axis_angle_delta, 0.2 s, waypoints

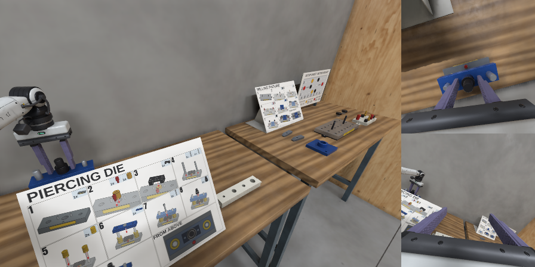R 371 -129 1397, 67 74 -7, 69 -59 42, 128. L 352 718 1003, 0 0 -100, -80 61 0, 56. Base. Head 28 28. Camera 151 43 1405, 78 41 -47, 47 -88 0

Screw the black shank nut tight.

left position: 0.0 0.0 0.0; rotation: -0.15 -0.10 0.98 0.2; gripper: 6.2
base: 0.0 0.0 0.0
